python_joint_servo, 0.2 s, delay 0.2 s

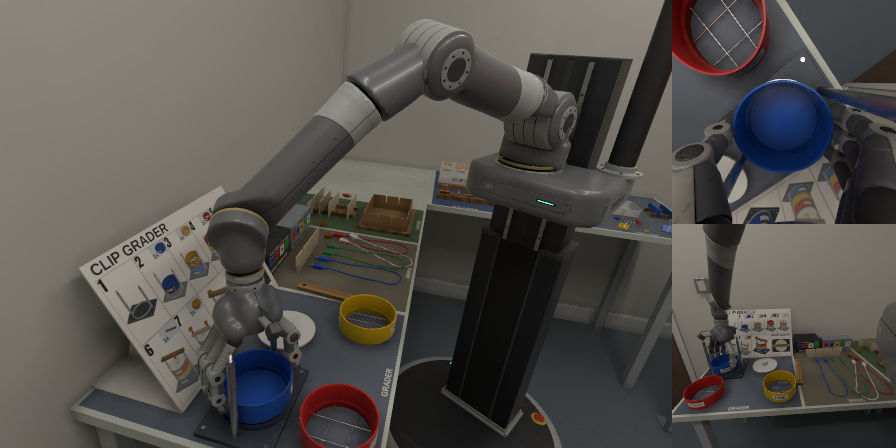R joints 7 68 -13 67 10 56 -33, 726 -129 66, 2 12 -99, 98 -18 0, 124, tips 0 -75 177, 30 66 179, 0 72 178, -30 66 179. Torso joints 869. Base. Camera 1002 323 601, -65 -64 -42, -72 69 5
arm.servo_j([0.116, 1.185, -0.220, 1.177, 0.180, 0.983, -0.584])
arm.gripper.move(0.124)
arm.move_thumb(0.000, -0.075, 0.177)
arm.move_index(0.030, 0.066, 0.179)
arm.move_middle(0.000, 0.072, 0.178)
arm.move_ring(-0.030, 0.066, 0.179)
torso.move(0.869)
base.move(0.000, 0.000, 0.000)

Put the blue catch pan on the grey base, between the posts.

arm.servo_j([0.062, 1.150, -0.298, 1.249, 0.307, 0.930, -0.294])
arm.gripper.move(0.109)
arm.move_thumb(0.000, -0.060, 0.178)
arm.move_index(0.030, 0.059, 0.178)
arm.move_middle(0.000, 0.059, 0.179)
arm.move_ring(-0.030, 0.058, 0.179)
base.move(0.000, 0.000, 0.001)
